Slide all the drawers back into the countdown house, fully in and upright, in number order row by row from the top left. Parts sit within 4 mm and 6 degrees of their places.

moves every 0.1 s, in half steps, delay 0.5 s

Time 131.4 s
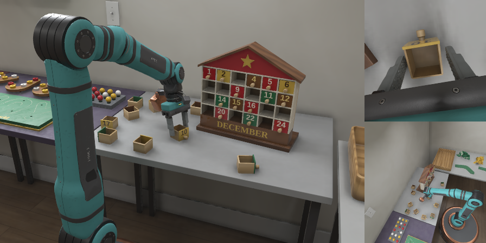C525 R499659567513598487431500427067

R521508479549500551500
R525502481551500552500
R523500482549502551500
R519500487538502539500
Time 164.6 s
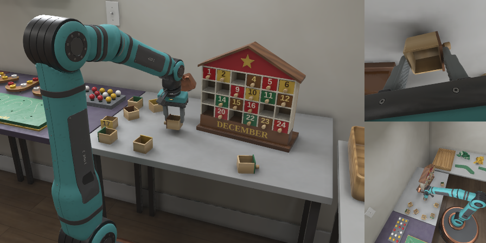C525 R493657580505598519403500526055

R501498498
hold
hold
hold
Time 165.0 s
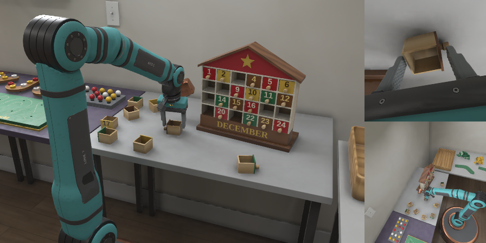C525 R493661579505598519403500523070

R498474499500502500500
R496454501502506501500
R486442504507520498500
R474452509512536495500
R465466512517554493500
R460480514520562490460
R462490513519566487500
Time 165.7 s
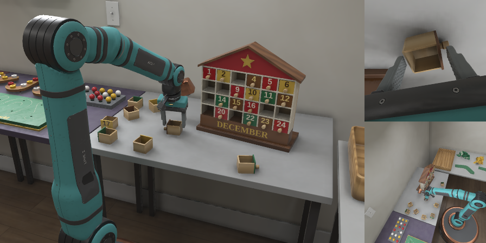C525 R493657579505598519403500524070

R467492511517566487500
R475496505515566486500
R483498501514566483500
R488498498512568481500
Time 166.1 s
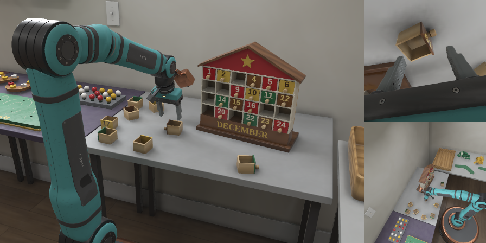C525 R487651581515596525414500552070

R490498499511570480500
R490500497509572480500
R490502497505572477500
R493502496503570476500
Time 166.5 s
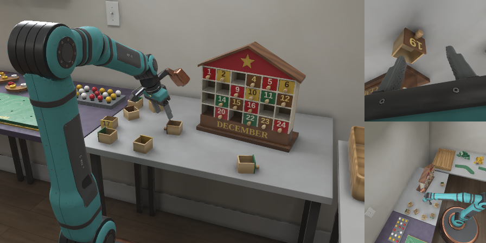C525 R483650582535591524443500582046

R493502496499566477500
R496500494498554480500
R495500496498540487500
R497500495498522493500
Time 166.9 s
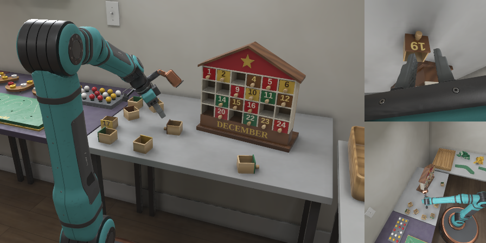C525 R481650582552585512478500598030

hold
hold
hold
R508516496
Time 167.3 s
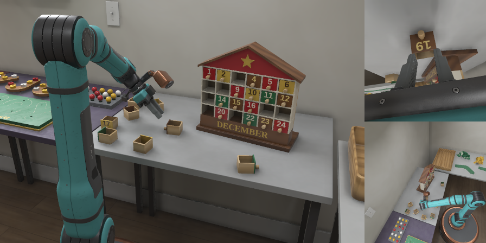C525 R480651582563577490516500599030

R512534495500498500500
R519552493
R519554493500498500500
R517548493
R512538495500498500500
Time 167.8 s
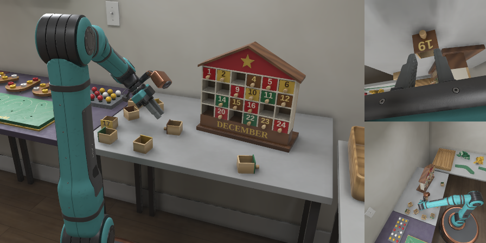C525 R480651582564575485523500597030

R508526496
R505514497
R503506497
hold
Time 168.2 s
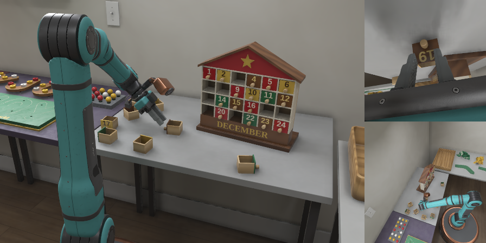C525 R482659581564575485522500598030

hold
R501498498500500500480
hold
hold
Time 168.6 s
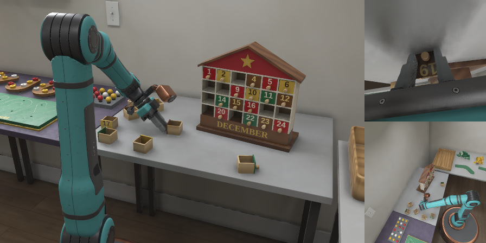C525 R484665581564575486521500598030

hold
hold
R499498497502500501497
R499498497502500501497
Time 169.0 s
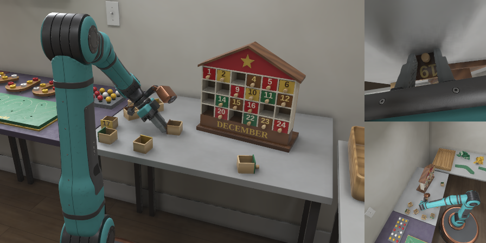C525 R484665581564575486521500598028

R501498498500500500505
hold
hold
hold
hold
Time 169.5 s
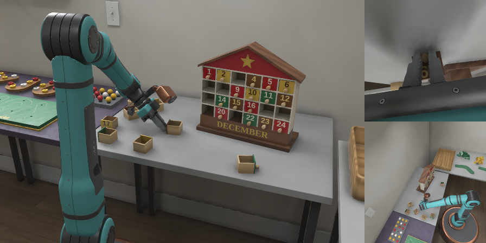C525 R484665581564575486521500598013

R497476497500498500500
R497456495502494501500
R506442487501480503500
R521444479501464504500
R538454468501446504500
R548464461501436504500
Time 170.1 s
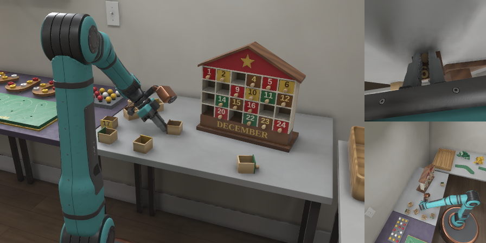C525 R484665581564575486521500598012

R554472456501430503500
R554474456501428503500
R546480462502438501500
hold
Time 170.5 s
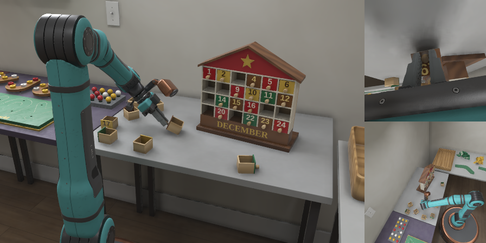C525 R486657579564576493510501599014

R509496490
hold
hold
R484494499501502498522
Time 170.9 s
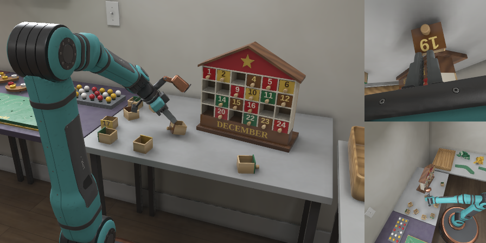C525 R496651571558578522464500593008

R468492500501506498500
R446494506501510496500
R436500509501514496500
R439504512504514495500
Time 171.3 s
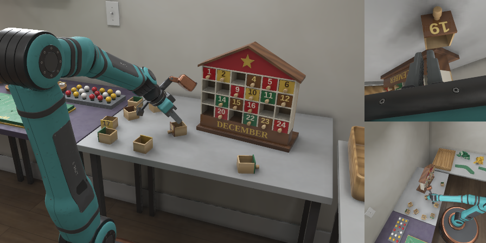C525 R498651569555578529454500589008

R455504511503512497500
R475502505501508498500
R489500501
hold
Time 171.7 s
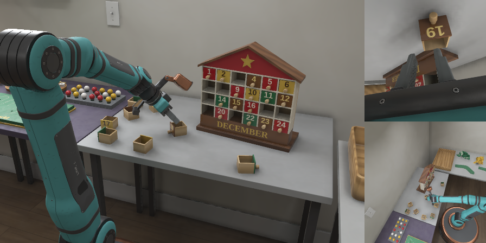C525 R493650570557577527457500590030

hold
hold
R506518502
R511536504
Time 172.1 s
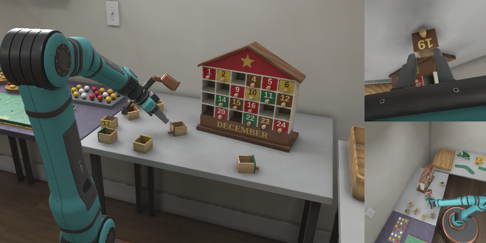C525 R484651572561575524464500593030

R515552505
R516554503
R514548502
R512540502
R508526501
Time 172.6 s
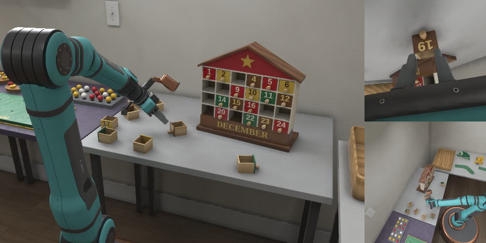C525 R485652572561575523465500594030

R504514501
R502504501
hold
R501500498
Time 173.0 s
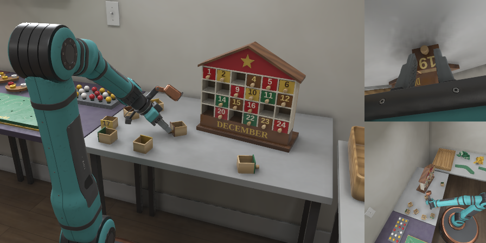C525 R488662573561576523465500594030

R499498497500500500480
hold
hold
hold
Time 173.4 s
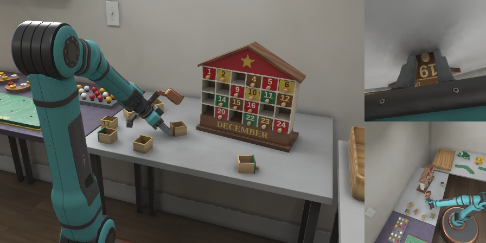C525 R488665573561575523465500594030

hold
R501498498502500501497
R501498498502500501497
R501498498500500500505
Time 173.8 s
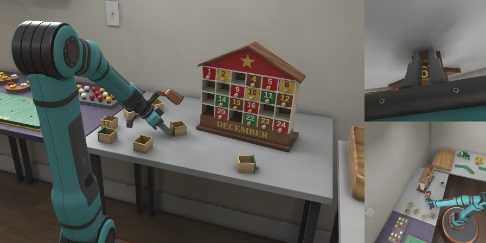C525 R488665573561576523465500594013

hold
hold
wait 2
R497476497
R498456493500496500500
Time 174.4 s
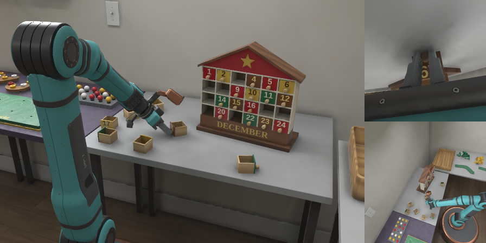C525 R489665573561576523465500594013

R509440486500484500500
R525442481499470502500
R541454475501458503500
R551466472502452501500
R553476471503452499500
R550480474504456495500
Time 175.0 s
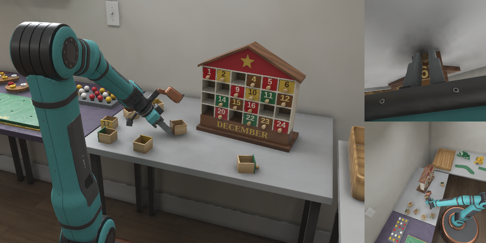C525 R488661573561576524463500593012

R547484477506462494500
R542486480506468494500
R539490483506472494500
R535492484507476492500
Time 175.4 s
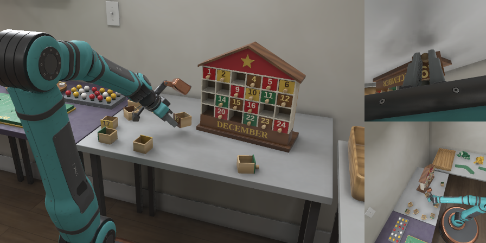C525 R494654569553577536444500583012

R534492486509480492500
R532492485509482492500
R531494489508484494500
R530494491508486494500
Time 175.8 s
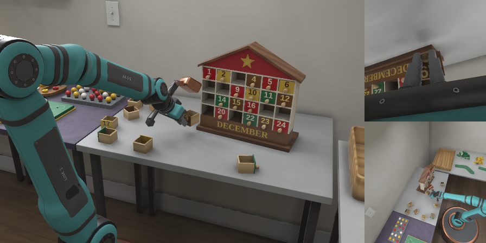C525 R504651565543574552423499564012

R525494493508490494500
R520494496508492496500
R509496497
hold
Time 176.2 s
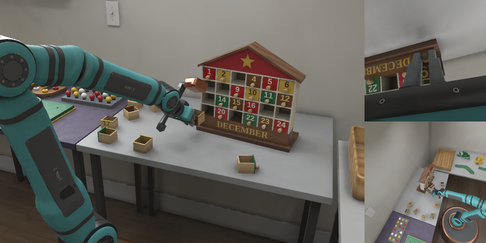C525 R510650562539570560416500555012

hold
hold
hold
hold
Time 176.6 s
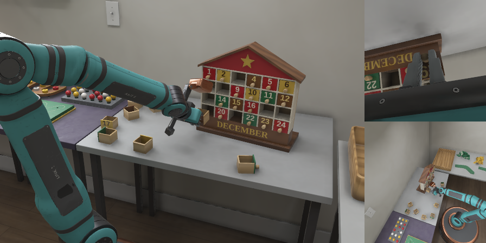C525 R515649561537565566413500549012

hold
R498498499
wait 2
R508498515
R515498532
R525498548
R527496553503498499500
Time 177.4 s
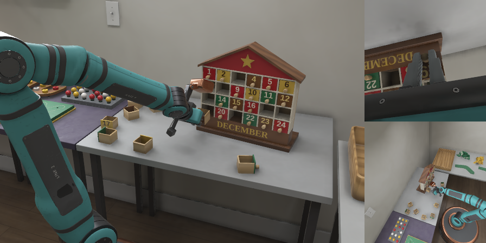C525 R515649561536565567412500548012

R523492547508498494500
R518490537513500492500
R510488526518500491500
R510490520517500493500
R510494520515500492500
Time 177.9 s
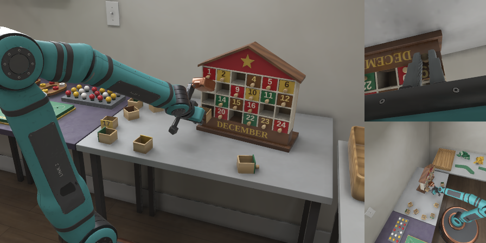C525 R518649566536565567412500548012

R511496518513500492500
R508496520515500492500
R511494518515500492500
R510494516513500494500
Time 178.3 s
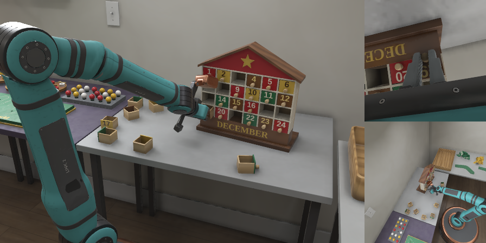C525 R522648574538559571412500547013

R508496513508500494500
R504496508506500496500
R501498504503500497517
hold
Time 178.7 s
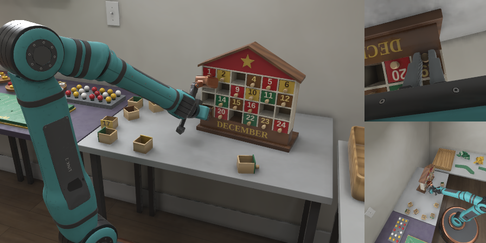C525 R524648578541550576412500548013

hold
hold
hold
hold
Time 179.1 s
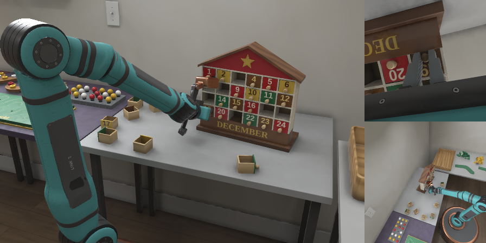C525 R525648580543545579412500548013

R488494477
R474490458499498502500
R461486444494496504500
R456486446489496507500
R456490454485496508500
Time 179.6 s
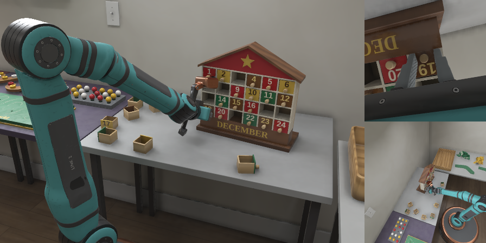C525 R525648580543544579412500548030

R459492464485496508500
R461494471483496507537
R460494475482496509500
R455494475480498508500
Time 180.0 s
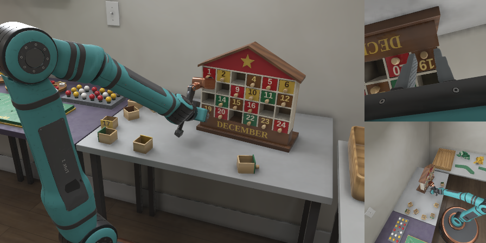C525 R520646572540547578411500546030

R453496477480502510500
R450496478480506510500
R448498479482510511500
R445498480482514509500
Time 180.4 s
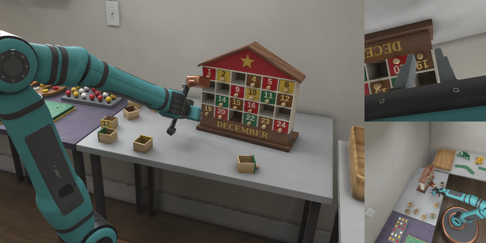C525 R513645567537555575410500544044

R442498484482518509500
R442498486484522510500
R439498489484526510500
R432500489486530512500
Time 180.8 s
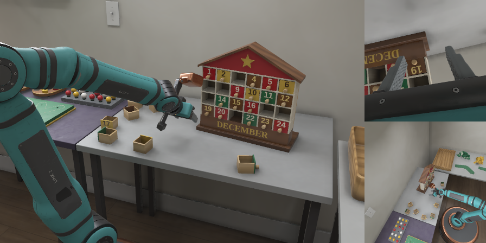C525 R503645563534568566411499546067

R427502491486536512500
R418502493486542512500
R413502495488548513500
R404502499489554515500
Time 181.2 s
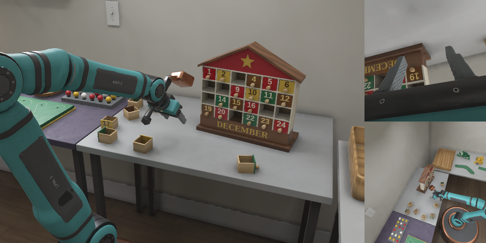C525 R493645560537576554418500557067

R398504499490558518500
R389508500490564518500
R382508502493570517500
R375512504495574517500
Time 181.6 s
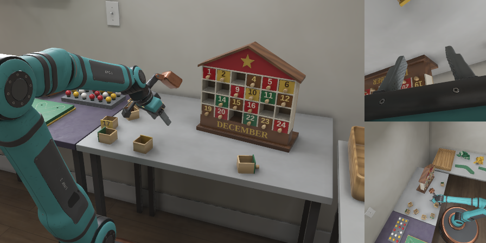C525 R480645559542582539432500573067

R373512503496576518500
R373512503498574518500
R377512503499572516500
R396510503500562515500
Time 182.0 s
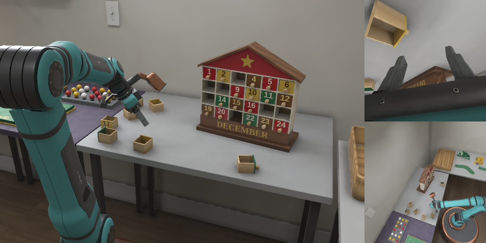C525 R462646559545588518464499593067

R422508500498546512500
R454504500499528508500
R477502499
hold
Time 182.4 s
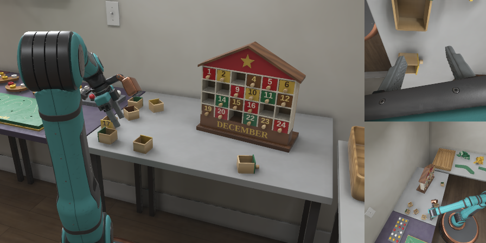C525 R439648560540592498510498600067

hold
hold
hold
hold
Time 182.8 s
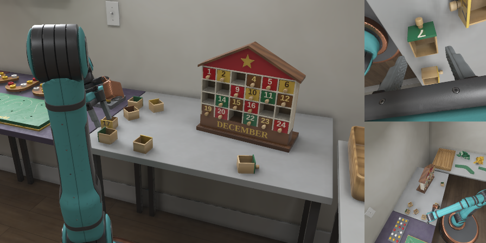C525 R426649561533594488536499593067

R501498498
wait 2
R506516496
R510534495
R513548494500502500500
R513548494
R511542493
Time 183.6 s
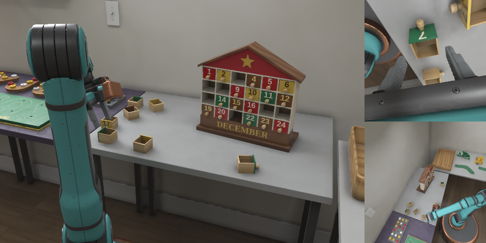C525 R426650561532594487537500593067

R511536493
R508524496
R506514496
hold
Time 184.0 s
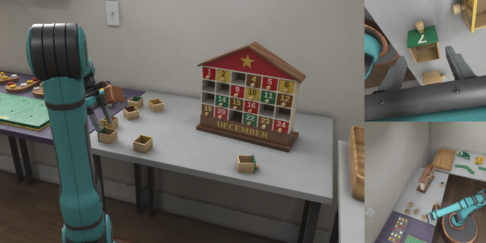C525 R428656560532594487537500593067

hold
hold
R500498500502500501480
hold
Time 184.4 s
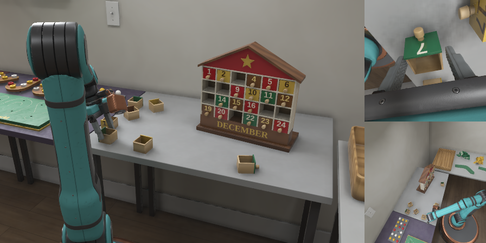C525 R429662559532594487538500593067

R501498498500500500500
hold
hold
hold
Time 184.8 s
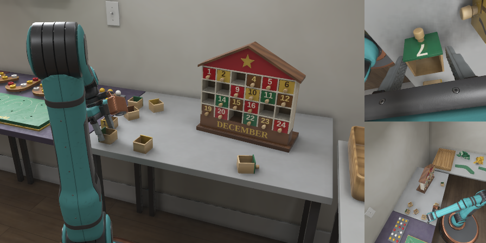C525 R430663559532594487537500593067

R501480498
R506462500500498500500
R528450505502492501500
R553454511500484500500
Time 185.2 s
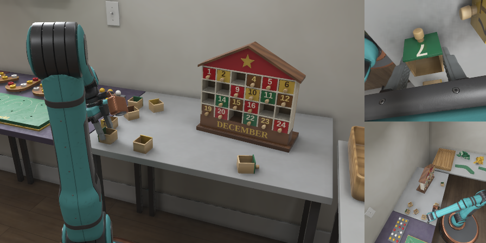C525 R430663559532594487537500593051

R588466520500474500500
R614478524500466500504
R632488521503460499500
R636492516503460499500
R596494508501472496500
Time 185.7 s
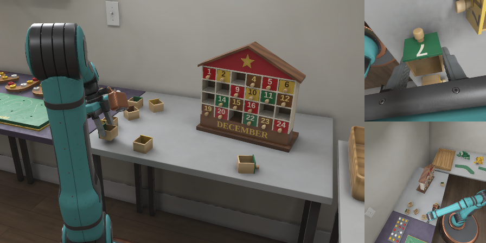C525 R432657560532594488535500594052

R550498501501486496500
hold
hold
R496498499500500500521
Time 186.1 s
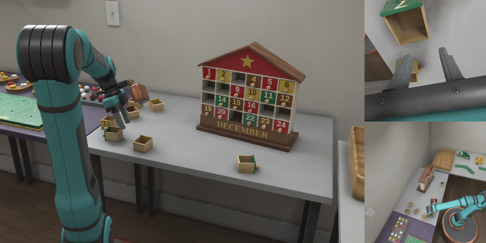C525 R453653564532595495514500599046

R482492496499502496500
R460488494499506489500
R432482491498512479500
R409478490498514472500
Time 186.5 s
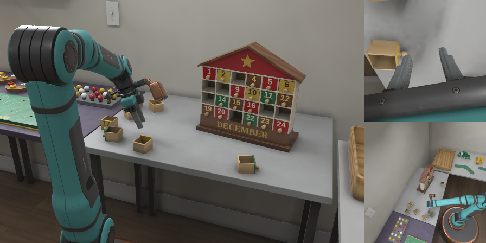C525 R462653565533594498504500600046

R394484491497516470500
R389494492496516467500
R403506494495516471500
R428512496494512479500
